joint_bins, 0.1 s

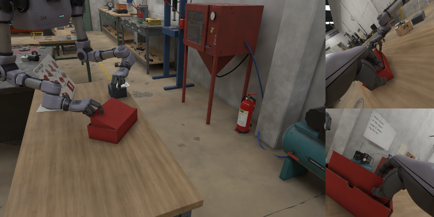R joints -19 4 106 69 -29 -58, 429 -157 895, 49 40 -77, 77 22 60, 38, tips 16 19 124, 23 71 124, 5 73 125, -11 41 62, -27 38 55. L joints -4 4 108 60 -92 -74, 370 110 925, 4 -34 -94, -10 94 -34, 30, tips 15 -24 125, 23 -70 125, 5 -69 125, -11 -40 66, -27 -38 60. Torso joints 598. Base. Camera 1129 -963 1447, -35 82 -45, 92 39 1

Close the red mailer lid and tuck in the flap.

128 130 125 145 130 113 63 128 128 128 128 128 128 128 128 128 128 128 128 128 128 128 128 128 128 128 128 128 81 128 128 128 128 128 128 128 128 128 128 128 128 128 128 128 128 128 128 128
